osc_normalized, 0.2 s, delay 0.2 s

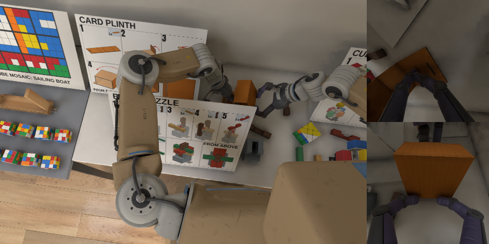R 449 30 853, 0 52 -85, 100 0 0, 32, tips 0 -24 130, 0 24 131. L 459 124 814, 8 -45 -89, 48 80 -36, 0, tips 0 -24 137, 0 -32 157. Base. Camera 52 216 1691, 29 6 -95, 25 -97 1

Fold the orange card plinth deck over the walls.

[-0.021, -0.130, -0.090, 0.144, -0.001, 0.001, 0.48, 0.000, 0.000, 0.000, 0.000, 0.000, 0.000, 0.000, -0.004, 0.001, 0.000, 0.000, 0.000, 1.00, 0.000, -0.011, -0.004, 0.000, -0.001, -0.006, 0.000, 0.000, 0.000]
